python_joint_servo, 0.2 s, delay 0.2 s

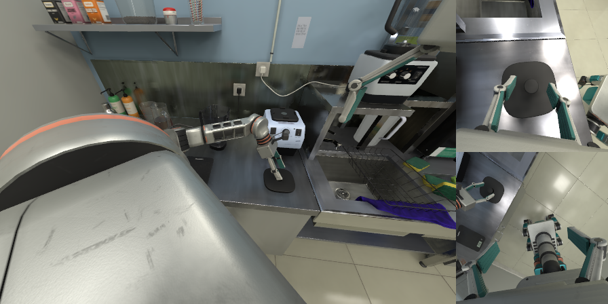R joints 129 2 -89 78 -95 123 -143, 416 52 1282, 0 0 -100, 0 -100 0, 144. L joints 41 52 -44 92 -120 80 -62, 605 304 868, 25 -49 -83, -89 -46 0, 72. Torso joints 324. Camera 93 66 1420, 47 60 -65, 78 -62 0
right.servo_j([2.254, 0.027, -1.552, 1.357, -1.655, 2.153, -2.495])
right.gripper.move(0.144)
left.servo_j([0.724, 0.903, -0.763, 1.600, -2.093, 1.402, -1.084])
left.gripper.move(0.072)
torso.move(0.324)

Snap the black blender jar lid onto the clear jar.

left.servo_j([0.692, 0.872, -0.775, 1.556, -2.099, 1.348, -1.098])
